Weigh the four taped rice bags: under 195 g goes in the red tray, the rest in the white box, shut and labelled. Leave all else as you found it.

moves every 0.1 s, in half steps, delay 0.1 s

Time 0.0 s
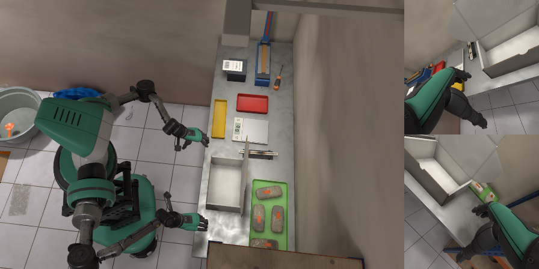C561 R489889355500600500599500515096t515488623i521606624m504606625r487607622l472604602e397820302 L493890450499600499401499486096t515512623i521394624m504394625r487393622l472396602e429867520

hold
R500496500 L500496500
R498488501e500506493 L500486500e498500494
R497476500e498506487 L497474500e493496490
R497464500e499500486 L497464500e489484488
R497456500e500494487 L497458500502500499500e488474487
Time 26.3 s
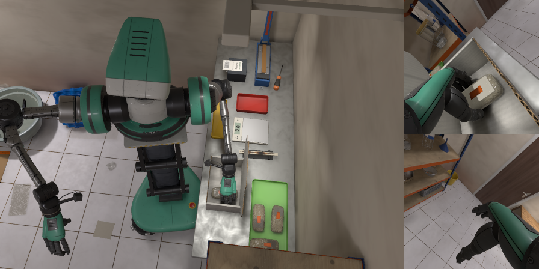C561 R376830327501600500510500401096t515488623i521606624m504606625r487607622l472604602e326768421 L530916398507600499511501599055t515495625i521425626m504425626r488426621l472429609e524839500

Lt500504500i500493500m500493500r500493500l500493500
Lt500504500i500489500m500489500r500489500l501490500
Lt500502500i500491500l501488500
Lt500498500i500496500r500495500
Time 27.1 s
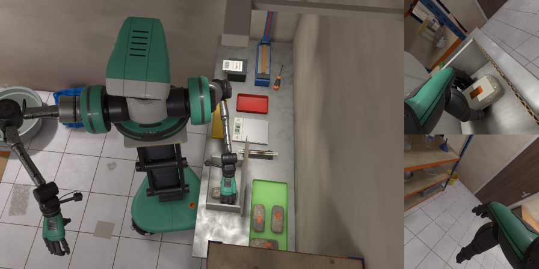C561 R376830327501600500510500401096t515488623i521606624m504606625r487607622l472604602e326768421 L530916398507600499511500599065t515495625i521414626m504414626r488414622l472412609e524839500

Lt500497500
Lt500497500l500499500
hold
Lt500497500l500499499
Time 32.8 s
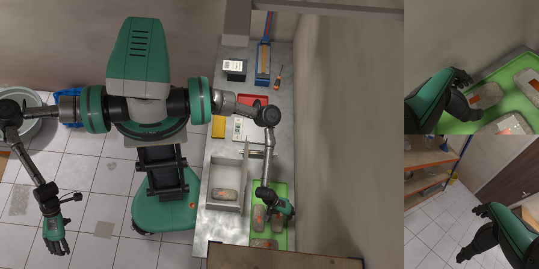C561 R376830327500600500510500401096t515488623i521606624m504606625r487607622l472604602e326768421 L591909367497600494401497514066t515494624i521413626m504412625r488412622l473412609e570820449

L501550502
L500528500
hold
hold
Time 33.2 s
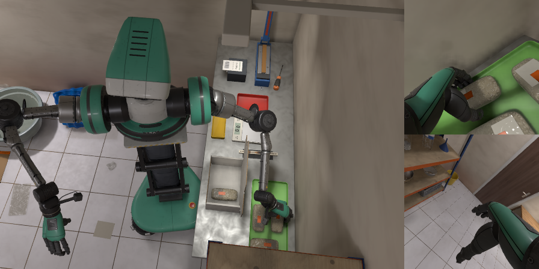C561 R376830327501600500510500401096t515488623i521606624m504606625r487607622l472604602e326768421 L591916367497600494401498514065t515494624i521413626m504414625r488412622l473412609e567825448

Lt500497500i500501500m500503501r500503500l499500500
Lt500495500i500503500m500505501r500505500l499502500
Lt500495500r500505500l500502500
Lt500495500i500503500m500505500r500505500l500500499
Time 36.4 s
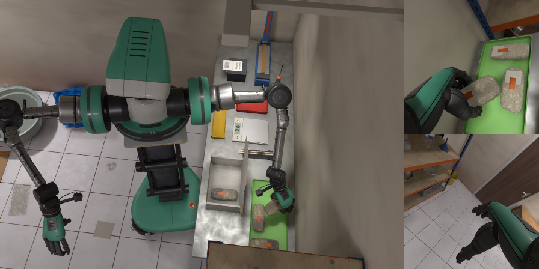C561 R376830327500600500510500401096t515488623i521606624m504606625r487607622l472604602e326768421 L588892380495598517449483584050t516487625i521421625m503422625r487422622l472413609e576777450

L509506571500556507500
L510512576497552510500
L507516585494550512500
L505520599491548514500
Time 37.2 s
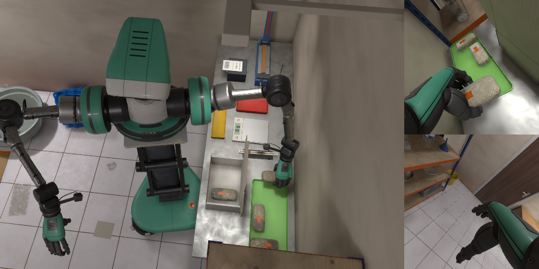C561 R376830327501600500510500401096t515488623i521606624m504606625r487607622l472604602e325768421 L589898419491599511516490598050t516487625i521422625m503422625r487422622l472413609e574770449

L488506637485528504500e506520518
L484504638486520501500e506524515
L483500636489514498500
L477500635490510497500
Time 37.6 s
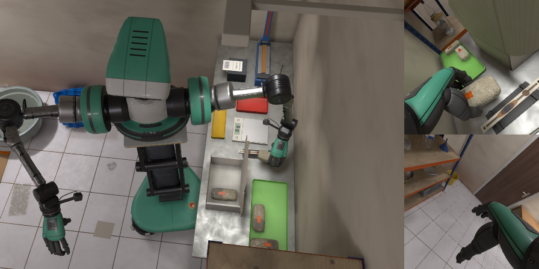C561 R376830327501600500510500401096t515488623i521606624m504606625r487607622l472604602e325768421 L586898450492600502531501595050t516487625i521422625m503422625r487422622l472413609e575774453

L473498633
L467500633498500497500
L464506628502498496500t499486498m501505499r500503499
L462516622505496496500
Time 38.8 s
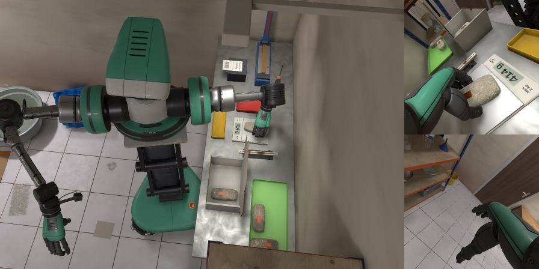C561 R376830327501600500510500401096t515488623i521606624m504606625r487607622l472604602e326768421 L574911489494600503530499595053t515489625i521421626m504422625r487422621l472413609e575796462

Lt500502500i500498500m500497500r500497500
Lt500502500i500497500m500497500r500497500
Lt500507500i500491500m500491500r500490500l500493497
Lt500506500m500491500r500490500
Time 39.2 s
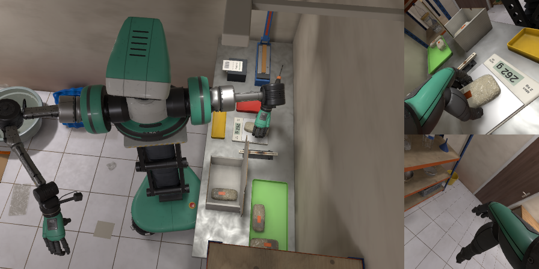C561 R376830327500600500510500401096t515488623i521606624m504606625r487607622l472604602e326768421 L574911489494600503530499595065t515494625i521414626m504414625r487414622l472408608e575796462

Li500494500l500496499
Ll501503501
L498496501496500495500l501504502
L497492502492500486500l500502501
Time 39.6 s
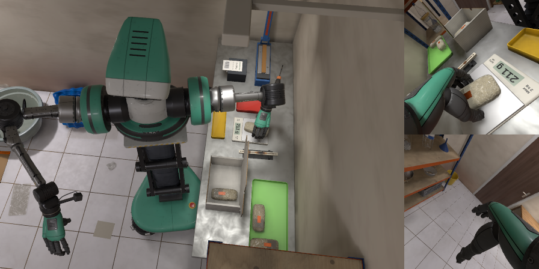C561 R376830327500600500510500401096t515488623i521606624m504606625r487607622l472604602e326768421 L574911488495600503530499595071t515497625i521410626m504410625r487410621l473408608e575796462

L497490502490500483500
hold
hold
L500500500
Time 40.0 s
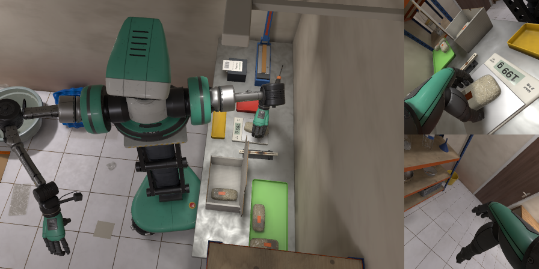C561 R376830327500600500510500401096t515488623i521606624m504606625r487607622l472604602e326768421 L574909489503600498530501595071t515497625i521410626m504410625r487410621l472408608e575796463

hold
Lt500498500i500501500m500503500r500503500l500503501
L500502500t500496500i500503500m500504500r500504500l500504501
L500506500t500496500m500505500r500505500l500505501
Lt500496500i500503500m500505500r500505500l500504500
Lt500496500i500503500m500505500r500505500l500504500
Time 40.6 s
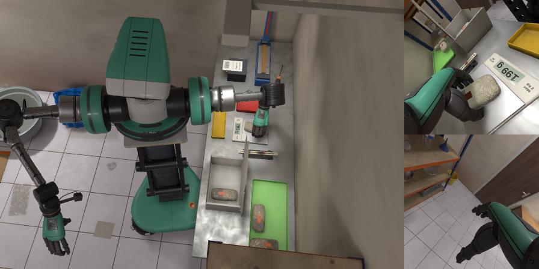C561 R376830327501600500510500401096t515488623i521606624m504606625r487607622l472604602e326768421 L574910489503600498530501595063t515493625i521413626m504416625r487415621l472414610e575797463

Lt500496500i500504500m500505500r500505500l500504500
Lt500496500i500504500m500505500r500505500l500504500
Lt499501500i500504500m500505500r500505500l500504500
Li500504500m499500500r500505500l500504500
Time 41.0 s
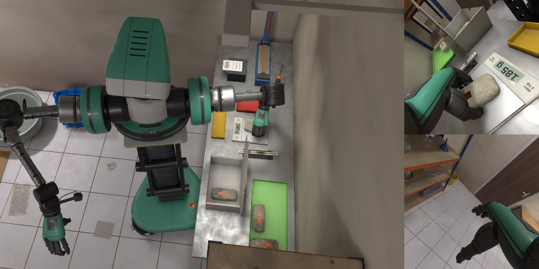C561 R376830327500600500510500401096t515488623i521606624m504606625r487607622l472604602e326768421 L574910489503600498530501595056t516490625i521418626m504420625r487420621l472419610e575797463

Li500505500m500499500r500499500l500504500
Li500505500r500498500l500504500
Li500505500l500504500
Lt500495500i500502500m500502500r500501500l500501500
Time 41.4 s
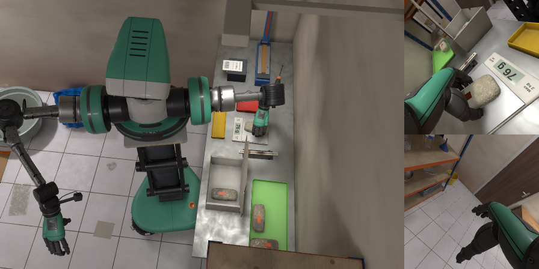C561 R376830327501600500510500401096t515488623i521606624m504606625r487607622l472604602e326768421 L574910489503600498530501595056t515492625i521422626m504420625r487421621l472424609e575797463

Lt501489499i500504499m500503499
Lt501483499i500506499m500504499r500502500
Lt501485499i500508499
L500494500t501485499i499511499m500506500r500502500l500503500
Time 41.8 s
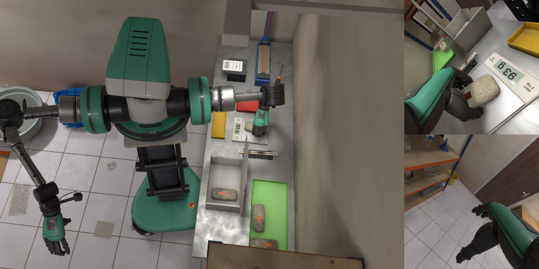C561 R376830327500600500510500401096t515488623i521606624m504606625r487607622l472604602e326768421 L574910489503600498530501595051t515488624i521422626m504422625r487422622l472425609e575797463

L498474501i499511498m500506499
L494452499r500502500
L475442497r500502500
L450444490500502503500
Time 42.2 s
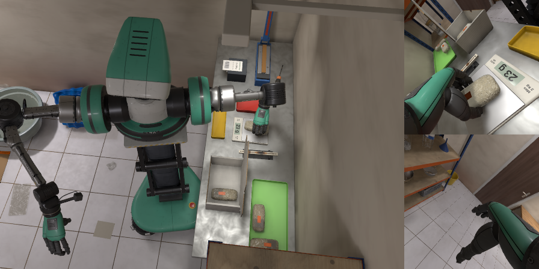C561 R376830327500600500510500401096t515488623i521606624m504606625r487607622l472604602e326768421 L573904489503600498530501595050t515488625i521424625m504424625r487423622l472427610e576791461

L416450481500504507500
L394452473498506511500
L380458458497506512500
L383462445494504512500
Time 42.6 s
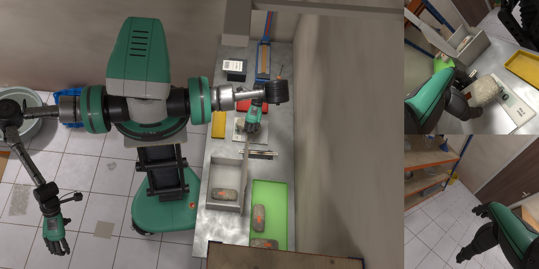C561 R376830327500600500510500401096t515488623i521606624m504606625r487607622l472604602e326768421 L553894483497600498533503594050t516489625i521424625m504424625r487424622l472427610e576781457

L393466425488502511500t499485498i500509499m500503500r500502500
L408468409484500512500
L428472392481498512500
L444476379478494511500
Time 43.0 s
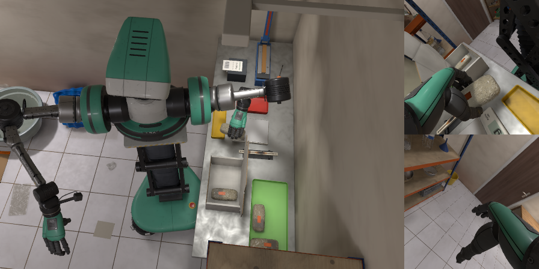C561 R376830327500600500510500401096t515488623i521606624m504606625r487607622l472604602e326768421 L536888468491599490533512594050t515488624i521424626m504424625r487424622l472427610e575775454

L459480373477490510500
L469486370478488507500
L481500369484484505500
L489514373493482500500
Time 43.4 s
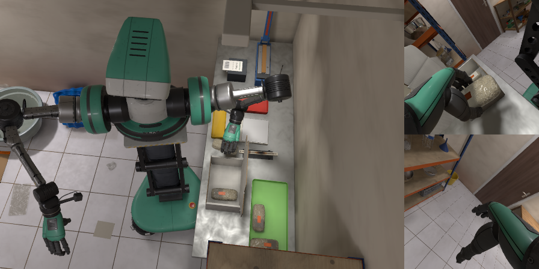C561 R376830327500600500510500401096t515488623i521606624m504606625r487607622l472604602e326768421 L528885442487596475526527593050t515488624i521424626m504424625r487424622l472427610e575773454

L498524391505480496500
L504526416516480491500
L514520449525486486500
L519510476529490485500
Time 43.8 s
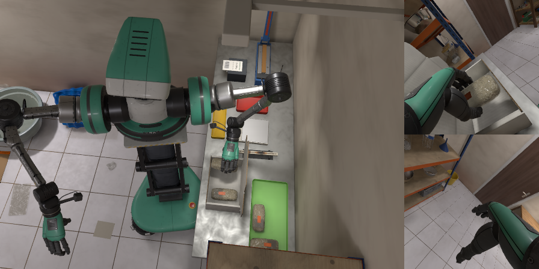C561 R376830327500600500510500401096t515488623i521606624m504606625r487607622l472604602e326768421 L529890422494598479514521597050t515488624i521424626m504424625r487424622l472427610e575774455

L518510491525494486500
L512522496517496490500
L506546498509500496500
L504566499504500499500
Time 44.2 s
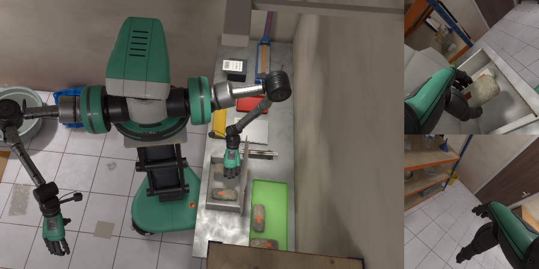C561 R376830327501600500510500401096t515488623i521606624m504606625r487607622l472604602e326768421 L532894420502600495512505599050t515488624i521424626m504424625r487424622l472427610e575775455

L503578500502500499500
L500580500
L499572498502498499500
L499558498503498498500t499489499i500507499
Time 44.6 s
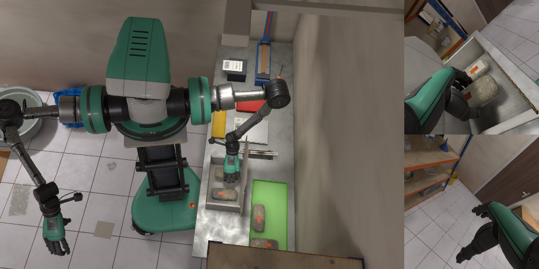C561 R376830327500600500510500401096t515488623i521606624m504606625r487607622l472604602e326768421 L532912420503600496511503599050t515488624i521424626m504424625r487424622l472427610e576792457

L500534500t500496500i500502500m500501500r500501500
Lt500501500i500499500m500499500r500499500l500499500
Lt500501500i500499500m500498500r500498500l500498500
Lt500501500i500498500m500498500r500498500l500497500
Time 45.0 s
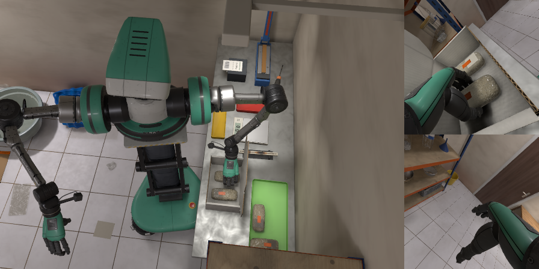C561 R376830327501600500510500401096t515488623i521606624m504606625r487607622l472604602e325768421 L532916420504600497511502599054t515491624i521422626m504422626r487422622l472426610e576796457

Lt500501500i500498500m500498500r500497500l500497500
Lt500504500i500493500m500493500r500493500l500493500
Lt500505500i500493500m500493500r500492500l501490500
Lt500502500
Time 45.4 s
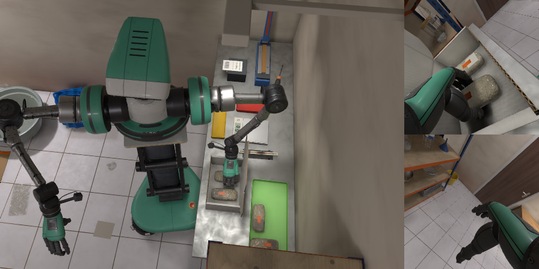C561 R376830327501600500510500401096t515488623i521606624m504606625r487607622l472604602e326768421 L532916421504600497511502599065t515495624i521415626m504415626r487415622l473416610e576796457

Lt500498500
Ll500497500
hold
Lr501500500
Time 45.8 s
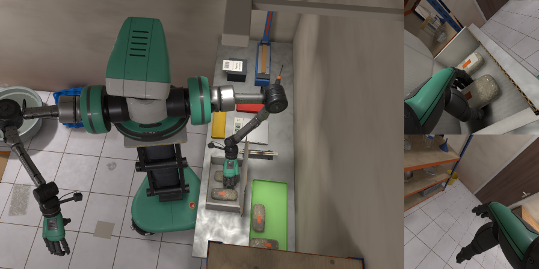C561 R376830327500600500510500401096t515488623i521606624m504606625r487607622l472604602e326768421 L532916421504600497511502599064t515493624i521414626m504414626r487414622l473412610e576796457

hold
hold
L498478501t500501500i500499500m500498500r500499500l500498499
L498452501498500501500
L498422501
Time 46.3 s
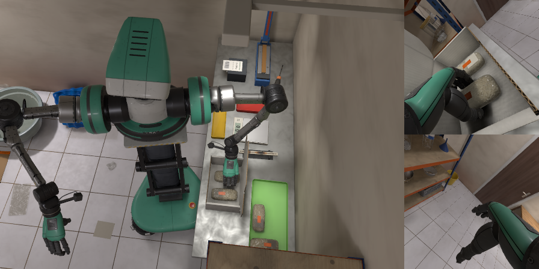C561 R376830327500600500510500401096t515488623i521606624m504606625r487607622l472604602e326768421 L532914421504600497511502599064t515493624i521414626m504413626r488413622l473411609e576792457

L498408501497502500500t500499500i500501500m500502500r500501500l500501500
L498416501497502500500t500496500m500501500
L497438500494502499500t500499500m500502500
L495468496484506499500t500497500i500501500
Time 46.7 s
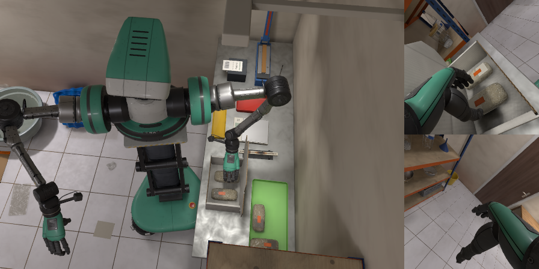C561 R376830327501600500510500401096t515488623i521606624m504606625r487607622l472604602e326768421 L532896421504600495512505599062t515491624i521414626m504414626r488414622l473412609e575776455

L492488493472514496500t500501500
L492492503462520493500
L495482514458522491500
L498468534460522490500
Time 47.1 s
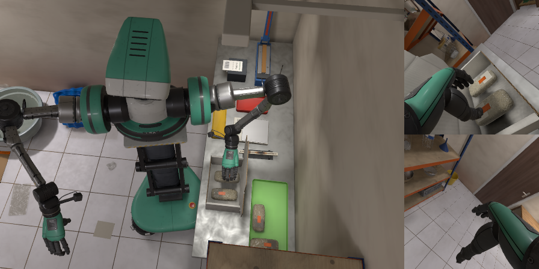C561 R376830327500600500510500401096t515488623i521606624m504606625r487607622l472604602e326768421 L531894420506597475522523595062t515491624i521415626m504415626r488414622l473412609e576779456

L504460555465524487500
L511460584471526485500
L522470609476528485500
L533486626484528485500
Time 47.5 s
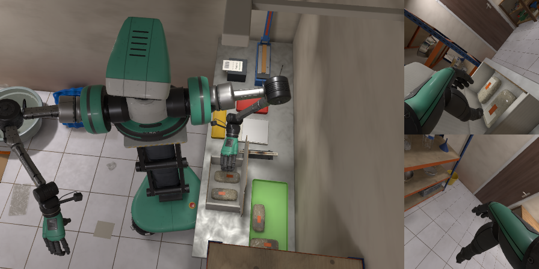C561 R376830327501600500510500401096t515488623i521606624m504606625r487607622l472604602e326768421 L532885434508587451542542580062t515492624i521415626m504415626r488414622l473412609e576780456

L540502633491528484500
L549512634495530484500
L555518629498530484500
L560522612499528486500
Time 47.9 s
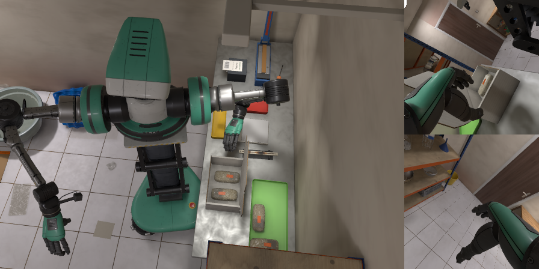C561 R376830327501600500510500401096t515488623i521606624m504606625r487607622l472604602e325768421 L541886460506583445562541568062t515492624i521415626m504415626r488414622l473412609e576787459

L566526593502524486500
L576528563500522487500
L585528536499522486500
L588528504498520487500
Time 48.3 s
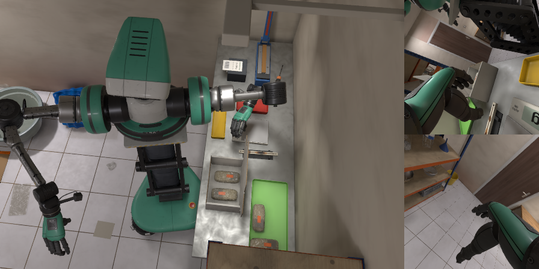C561 R376830327501600500510500401096t515488623i521606624m504606625r487607622l472604602e325768421 L554891475503582444575536556062t515492624i521415626m504415626r488414622l473412609e576794462

L589528478496516488500
L585528443491514492500
L580526414488512491500
L567522386488512494500
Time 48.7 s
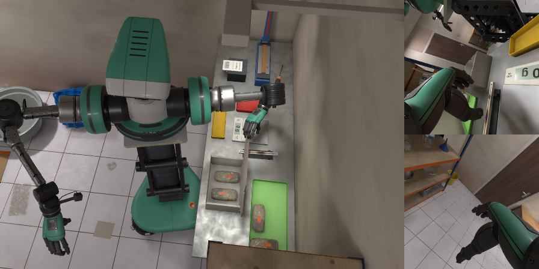C561 R376830327501600500510500401096t515488623i521606624m504606625r487607622l472604602e326768421 L569896468501580440582534546062t515492624i521415626m504415626r488414622l473412609e576796462

L549514373488510497500
L526508365487510500500
L507504364488510501500
L492500363493512500500
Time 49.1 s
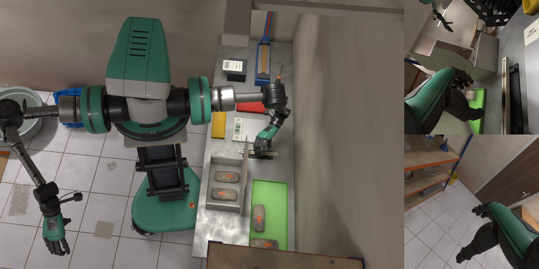C561 R376830327500600500510500401096t515488623i521606624m504606625r487607622l472604602e326768421 L578899439497574432586536536062t515492624i521415626m504415626r488414622l473412609e576795459

L482498363496512501500
L476498363499514498500
L475500364502514496500
L476500363507516492500
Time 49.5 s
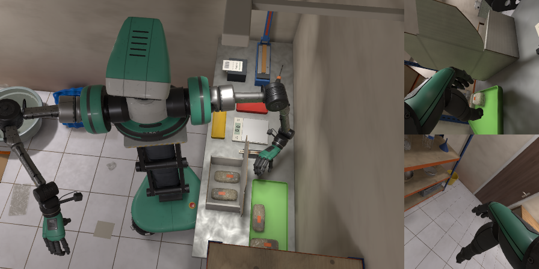C561 R376830327500600500510500401096t515488623i521606624m504606625r487607622l472604602e326768421 L575899415492573432589536528062t515492624i521415626m504415626r488414622l473412609e576793457

L477502364510516490500
L482502370512518486500
L485502381512518483500
L491502402515518484500
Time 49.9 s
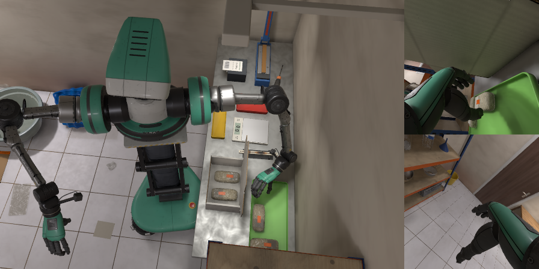C561 R376830327500600500510500401096t515488623i521606624m504606625r487607622l472604602e326768421 L571900388490578438594527520062t515492624i521415626m504415626r488414622l473412609e576797454

L492502420518518484500
L494500439520518483500
L495498451522518483500
L495494464525520483500
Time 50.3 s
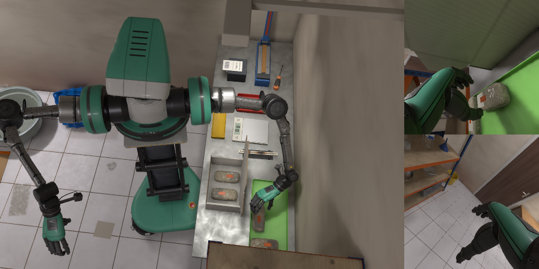C561 R376830327500600500510500401096t515488623i521606624m504606625r487607622l472604602e326768421 L570901373493586449598514510062t515492624i521415626m504415626r488414622l473412609e575803450

L495490471531522484500
L497482480537522482500e495512456
L499478486541522481500
L501474492536518485500
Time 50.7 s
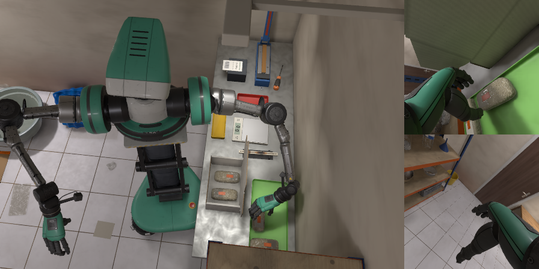C561 R376830327500600500510500401096t515488623i521606624m504606625r487607622l472604602e326768421 L569898368497596473600501495062t515492624i521415626m504415626r488414622l473412609e574806442

L499480496529512488500
L502488499517506492500
hold
hold
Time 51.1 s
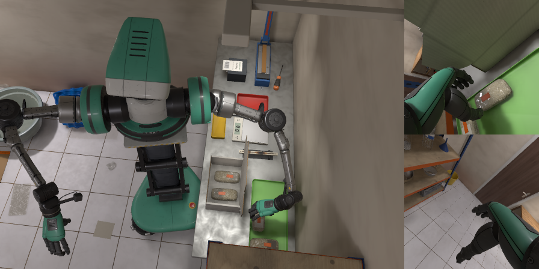C561 R376830327500600500510500401096t515488623i521606624m504606625r487607622l472604602e326768421 L570895367502599487599497489062t515492624i521415626m504415626r488414622l473412609e573807437

hold
L500522500502500499500
L499548498502498499500
L494570499503498500500
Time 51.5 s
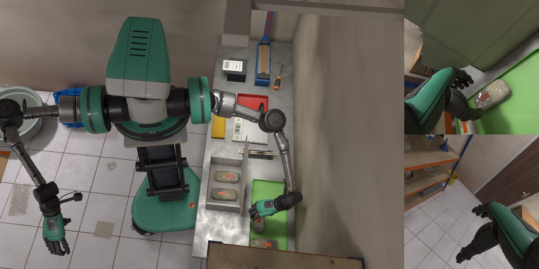C561 R376830327501600500510500401096t515488623i521606624m504606625r487607622l472604602e326768421 L570900368502599487599497489062t515492624i521415626m504415626r488414622l473412609e572810436

L493574498503498500500
L494566499
L498550501t500497500i500501500m500502500r500502500l500503500
L507528500i500500499m500501500r500503500
